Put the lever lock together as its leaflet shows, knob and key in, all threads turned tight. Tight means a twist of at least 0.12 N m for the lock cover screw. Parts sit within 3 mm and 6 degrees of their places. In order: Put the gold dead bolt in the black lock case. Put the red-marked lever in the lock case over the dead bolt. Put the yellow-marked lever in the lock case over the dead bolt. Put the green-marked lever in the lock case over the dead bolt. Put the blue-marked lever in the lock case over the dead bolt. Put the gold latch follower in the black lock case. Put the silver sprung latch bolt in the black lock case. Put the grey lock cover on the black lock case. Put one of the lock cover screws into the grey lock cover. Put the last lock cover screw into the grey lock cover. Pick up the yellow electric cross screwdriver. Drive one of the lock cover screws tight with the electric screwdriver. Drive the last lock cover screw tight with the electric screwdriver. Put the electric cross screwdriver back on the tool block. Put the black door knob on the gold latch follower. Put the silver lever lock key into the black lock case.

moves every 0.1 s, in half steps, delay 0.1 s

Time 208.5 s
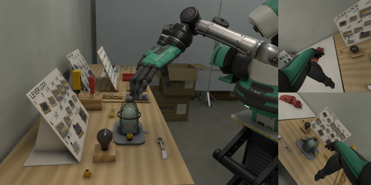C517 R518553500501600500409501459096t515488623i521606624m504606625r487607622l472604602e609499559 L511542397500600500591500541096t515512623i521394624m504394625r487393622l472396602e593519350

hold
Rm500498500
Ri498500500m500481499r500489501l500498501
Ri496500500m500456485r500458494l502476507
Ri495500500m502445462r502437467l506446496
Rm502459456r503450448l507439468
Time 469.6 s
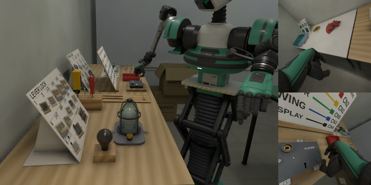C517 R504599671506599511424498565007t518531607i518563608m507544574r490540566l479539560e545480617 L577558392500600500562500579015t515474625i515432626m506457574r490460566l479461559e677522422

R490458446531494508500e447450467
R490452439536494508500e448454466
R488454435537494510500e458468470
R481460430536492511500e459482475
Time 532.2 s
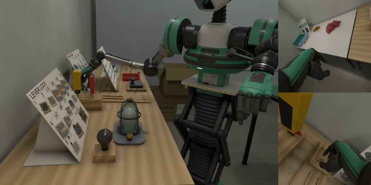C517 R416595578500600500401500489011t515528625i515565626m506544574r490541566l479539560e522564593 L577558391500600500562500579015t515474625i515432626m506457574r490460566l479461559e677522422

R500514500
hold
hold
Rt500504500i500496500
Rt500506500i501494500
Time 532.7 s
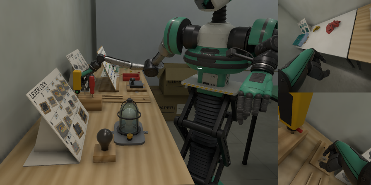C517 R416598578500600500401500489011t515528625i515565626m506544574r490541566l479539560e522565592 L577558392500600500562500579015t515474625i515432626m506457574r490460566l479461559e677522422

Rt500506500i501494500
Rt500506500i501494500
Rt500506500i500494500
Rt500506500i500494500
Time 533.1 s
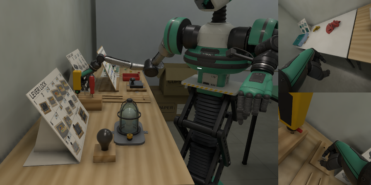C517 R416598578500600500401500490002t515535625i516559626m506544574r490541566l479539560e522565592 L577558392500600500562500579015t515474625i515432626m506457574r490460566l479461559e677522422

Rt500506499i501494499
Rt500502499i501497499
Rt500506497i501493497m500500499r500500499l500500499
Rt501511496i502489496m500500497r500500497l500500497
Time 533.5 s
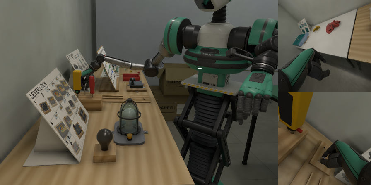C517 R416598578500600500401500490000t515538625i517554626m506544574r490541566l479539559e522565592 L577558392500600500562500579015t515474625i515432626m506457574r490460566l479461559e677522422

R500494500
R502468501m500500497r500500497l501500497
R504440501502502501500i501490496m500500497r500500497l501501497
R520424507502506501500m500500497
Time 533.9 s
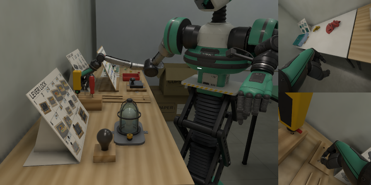C517 R416596578500600500401500490000t515540624i517553626m506544571r490540563l479539557e522564593 L577558392500600500562500579015t515474625i515432626m506457574r490460566l479461559e677522422

R541424515500512500500m500500497r500500497l500500498
R565440522498524499500m500500497r499500497l500500498
R583456528498534499500
R596464531500538500500m500500497r500501498l500501498
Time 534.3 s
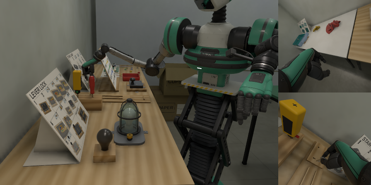C517 R426580581499600500400499503000t515540624i516553625m506544567r490540559l479540553e530566595 L577558392500600500562500579015t515474625i515432626m506457574r490460566l479461559e677522422

R603466534501538498500
R606466534500538497500
R605466536500538497500t502510497m500501498r499501499l500501499
R601470540500540497500
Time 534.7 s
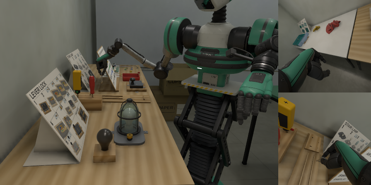C517 R448572589498600500405499530000t515539624i516553625m506544564r490541557l479541552e545570594 L577558392500600500562500579015t515474625i515432626m506457574r490460566l479461559e677522422

R599474547500540497500
R587482557500538497500r500501499
R573490570500538497500
R565496581500540497500e540496496
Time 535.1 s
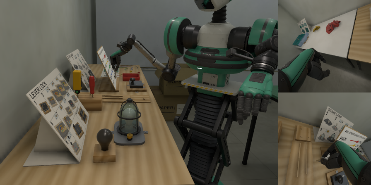C517 R465568598498600500415499553000t515539624i516553625m506545563r490542557l478541551e555571592 L577558391500600500562500579015t515474625i515432626m506457574r490460566l479461559e677522422

R560500587500540497500
R560502592500540497500
R560502592501540498500
R561500590501540498500
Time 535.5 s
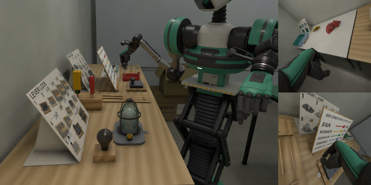C517 R480567619499600499437500577000t515539624i516553625m506545563r490542556l478541551e563571591 L577558392500600500562500579015t515474625i515432626m506457574r490460566l479461559e677522422

R561500590501540498500
R561500590501540498500e519490508
R559502589501540498500
R556502587501540498500
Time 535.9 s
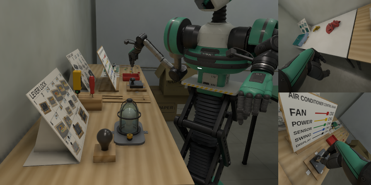C517 R491567635499600499458500591000t515539624i516553625m506545563r490542556l478541551e566570591 L577558391500600500562500579015t515474625i515432626m506457574r490460566l479461559e677522422

R552506579501538498500
R544524566501530498500
R533546550503520500500
R519568528503510500500
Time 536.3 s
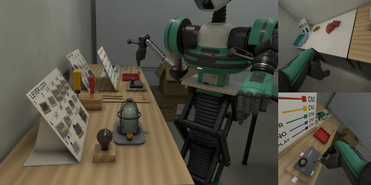C517 R501570652500600499484501599000t515539624i516553625m506545563r490542556l478541551e567568593 L577558392500600500562500579015t515474625i515432626m506457574r490460566l479461559e677522422

R509578509
R501570498
R500550497
R498526499e496510482
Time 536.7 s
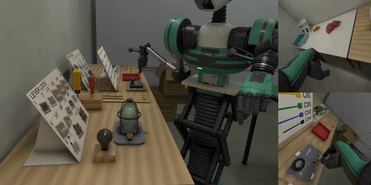C517 R504585656500600500488500599000t515539624i516553625m506545563r490542556l478541551e571572585 L577558392500600500562500579015t515474625i515432626m506457574r490460566l479461559e677522422

R500508500
R498500499500500500500
hold
hold
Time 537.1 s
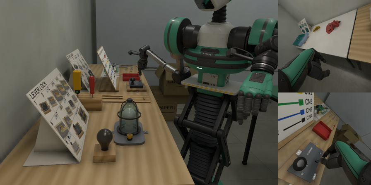C517 R504588656500600500488500599000t515539624i516553625m506545563r490542556l478541551e570573584 L577558392500600500562500579015t515474625i515432626m506457574r490460566l479461559e677522422

R497502500494498498500
R496506499491498496500
hold
hold
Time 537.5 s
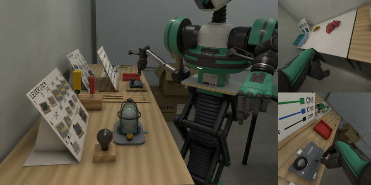C517 R504588656501600497488503599000t515539624i516553625m506545563r490542556l478541551e569573585 L577558392500600500562500579015t515474625i515432626m506457574r490460566l479461559e677522422

hold
R500498500499500502500
R499500502
R500502503497500500500
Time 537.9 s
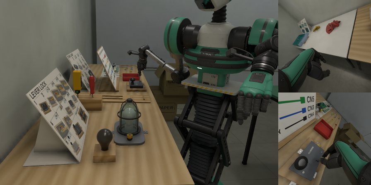C517 R503588656501600495488505599000t515539624i516553625m506545563r490542556l478541551e569573585 L577558391500600500562500579015t515474625i515432626m506457574r490460566l479461559e677522422

R500504503497500500500
R500508500
R500510500
R500512500
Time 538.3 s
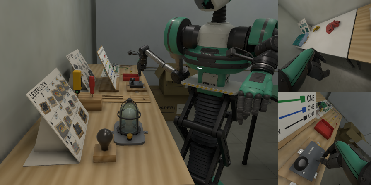C517 R503590656501600494487506599000t515539624i516553625m506545563r490542556l478541551e568573585 L577558392500600500562500579015t515474625i515432626m506457574r490460566l479461559e677522422

R500500500
hold
hold
R500500500
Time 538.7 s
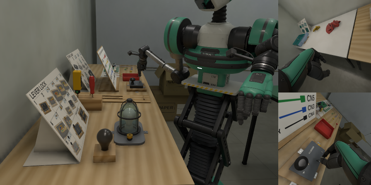C517 R503590656501600494487506599000t515539624i516553625m506545563r490542556l478541551e568573585 L577558392500600500562500579015t515474625i515432626m506457574r490460566l479461559e677522422

hold
hold
hold
R502500501
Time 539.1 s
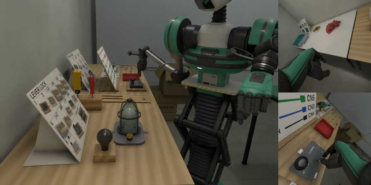C517 R503590656501600494487506599000t515539624i516553625m506545563r490542556l478541551e568573585 L577558391500600500562500579015t515474625i515432626m506457574r490460566l479461559e677522422

R503500502
hold
hold
R500502500
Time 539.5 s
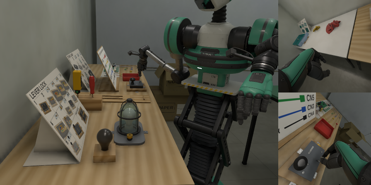C517 R504590657501600494487506599000t515539624i516553625m506545563r490542556l478541551e569573585 L577558392500600500562500579015t515474625i515432626m506457574r490460566l479461559e677522422

R500504500
R500508500
R500500500
hold
hold
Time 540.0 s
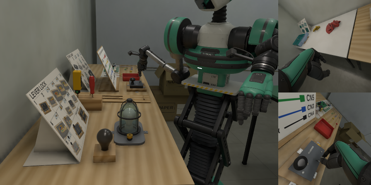C517 R504590656501600494488506599000t515539624i516553625m506545563r490542556l478541551e569573585 L577558391500600500562500579015t515474625i515432626m506457574r490460566l479461559e677522422

Rt502510496i501491497
hold
hold
hold
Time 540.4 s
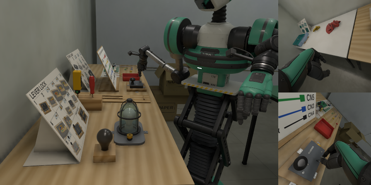C517 R504590657501600494488506599000t516540624i516554626m506545563r490542556l478541551e569573585 L577558392500600500562500579015t515474625i515432626m506457574r490460566l479461559e677522422

R500502500
R500504500
R500506500
R500508500
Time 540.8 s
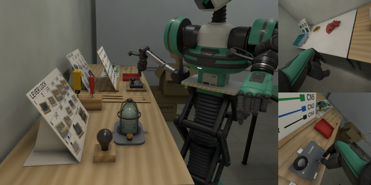C517 R504591657501600494488506599000t516540624i516554626m506545563r490542556l478541551e569573585 L577558392500600500562500579015t515474625i515432626m506457574r490460566l479461559e677522422

R500510500
R500510500
R500500500
hold
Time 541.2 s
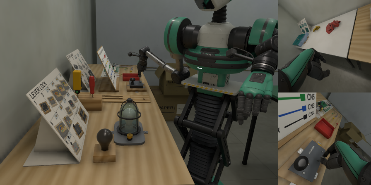C517 R504591656501600494487506599000t516540624i516554626m506545563r490542556l478541551e569573585 L578559391500600500562500579015t515474625i515432626m506457574r490460566l479461559e677522422

hold
hold
hold
hold
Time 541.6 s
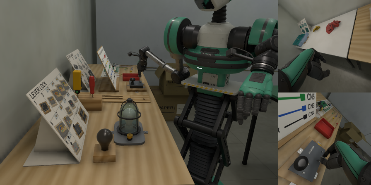C517 R504591657501600494487506599000t516540624i516554626m506545563r490542556l478541551e569573585 L577558392500600500562500579015t515474625i515432626m506457574r490460566l479461559e677522422

hold
R502500501500498500500
R502502501500494500500
R500502500500492500500
